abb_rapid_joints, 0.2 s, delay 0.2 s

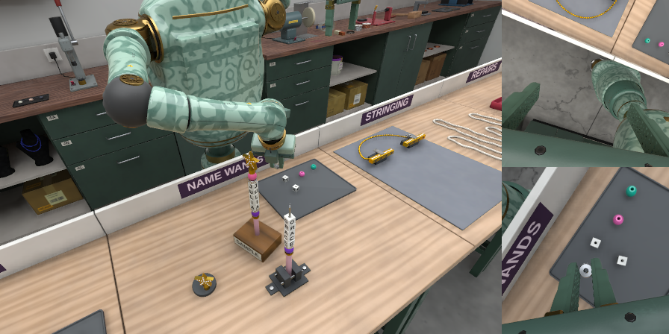R joints 88 26 -107 101 -97 67 -77, 378 -27 99, -25 34 -91, 81 59 0, 16. L joints 22 133 0 130 162 -93 56, 282 350 395, 0 0 -100, 0 -100 0, 110. Torso joints 371. Base. Camera 858 -472 564, -65 48 -59, 63 78 -7
T_ROB_R: MoveAbsJ [88.0,26.4,-107.0,100.9,-96.7,66.5,-77.2], vmax, fine, tool0;
T_ROB_R: g_MoveTo 15.9;
T_ROB_L: MoveAbsJ [22.0,133.5,-0.4,130.4,162.0,-92.6,56.3], vmax, fine, tool0;
T_ROB_L: g_MoveTo 110.0;
Set_torso [371.1];
Set_base [0.0,0.0,0.0];

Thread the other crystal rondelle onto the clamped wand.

T_ROB_R: MoveAbsJ [95.0,29.1,-102.7,94.2,-89.9,75.2,-83.0], vmax, fine, tool0;
T_ROB_R: g_MoveTo 11.9;
Set_base [-0.1,-0.1,0.0];
